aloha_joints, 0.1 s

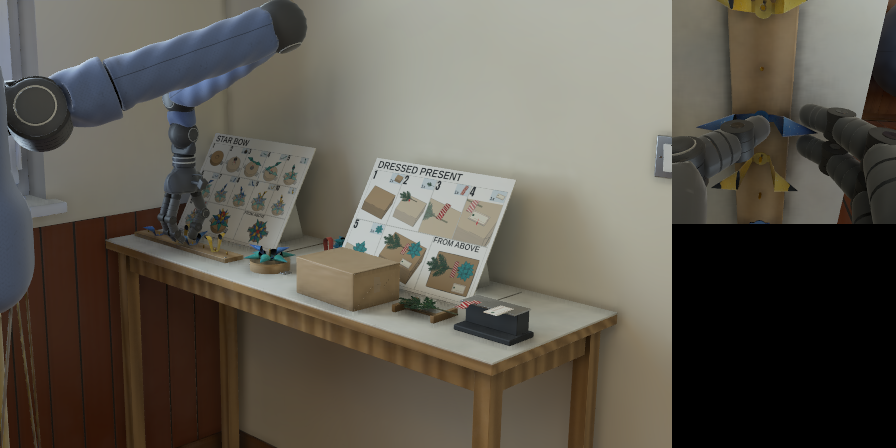R joints -23 112 5 126 -63 6 9, 510 -551 45, -1 1 -100, -54 84 1, 24, tips 0 -24 177, 15 22 178, -15 23 178. Torso joints 610. Base. Camera -2056 -442 645, 96 -19 -22, -19 -98 1
[-0.393, 1.947, 0.085, 2.194, -1.101, 0.103, 0.162, 0.16, 0.000, -0.024, 0.177, 0.015, 0.022, 0.178, -0.015, 0.023, 0.178, 0.610, 0.000, 0.000, 0.000]

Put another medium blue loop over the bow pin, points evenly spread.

[-0.392, 1.947, 0.085, 2.194, -1.101, 0.103, 0.162, 0.11, 0.000, -0.018, 0.177, 0.015, 0.017, 0.178, -0.015, 0.018, 0.178, 0.610, 0.000, 0.000, 0.000]
